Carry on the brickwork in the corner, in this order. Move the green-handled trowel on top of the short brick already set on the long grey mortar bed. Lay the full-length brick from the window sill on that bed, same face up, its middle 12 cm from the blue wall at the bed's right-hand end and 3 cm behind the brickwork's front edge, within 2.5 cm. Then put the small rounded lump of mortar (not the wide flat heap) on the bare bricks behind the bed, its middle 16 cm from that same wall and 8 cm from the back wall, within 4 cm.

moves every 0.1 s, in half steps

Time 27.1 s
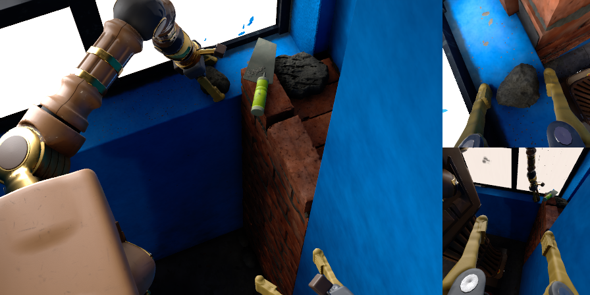C561 R522768335451542576587518546100e503683273 L489842482546588507516500401091e454728438

L494498499500500500460
L496498496502500500460
L495498494500500500490
L495500494500500500490
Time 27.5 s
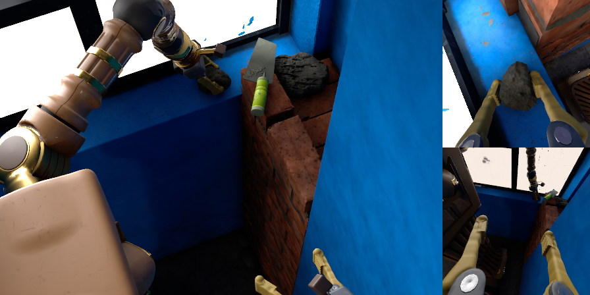C561 R522768334451542576587518546100e503683273 L489842482546588508516500401055e453728438

L496500498500500500490
L496500496500500500468
hold
hold
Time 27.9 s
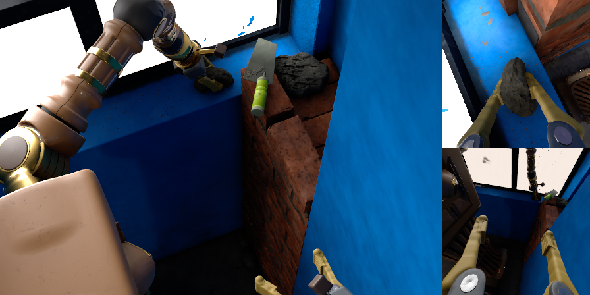C561 R522768334451542576587518546100e503683273 L489842482546588507516500401027e454728438

L496498500500500500493
L496498498
L494482497
L489454495e520486482
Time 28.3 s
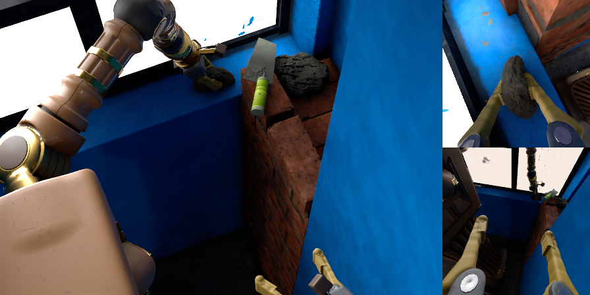C561 R522768335451542576587518546100e503683273 L489842482546589507516500401023e454728438

L485430496502498498494e518464476
L485416494
L485430494
L490456497
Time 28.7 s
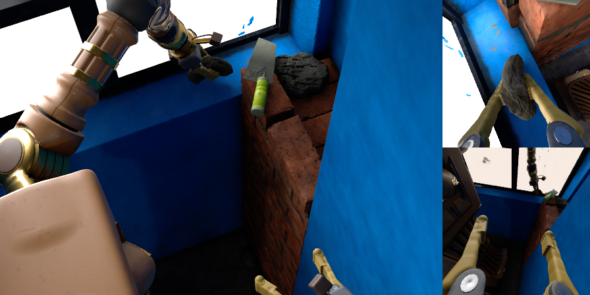C561 R521768335451542576587518546100e503683273 L487830481547588508517500401019e453717435

L494480499
L494494499500500500490
L496496498500500500490
L496496496500500500505
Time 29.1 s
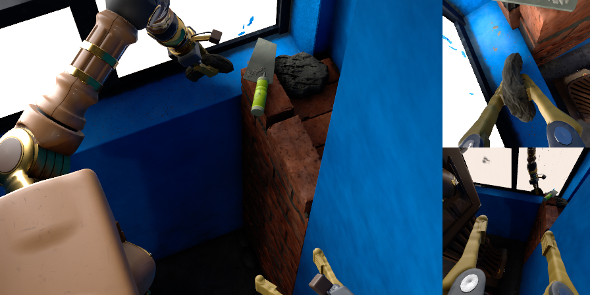C561 R522768335451542576587518546100e503683273 L487829481546588508517500401013e452716434

L496496496500500500505
hold
L496496498500500500497
hold
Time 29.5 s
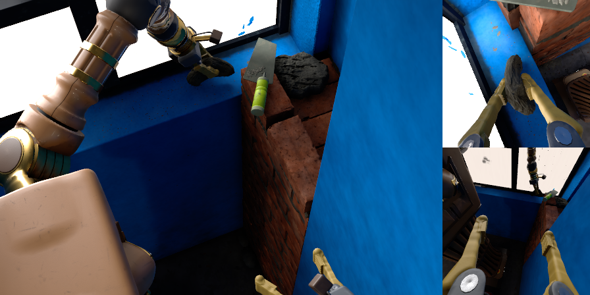C561 R522768335451542576587518546100e503683273 L487829481546588508517500401018e453716434

hold
L495462490502502500500
L494424483
L495384476502504500500
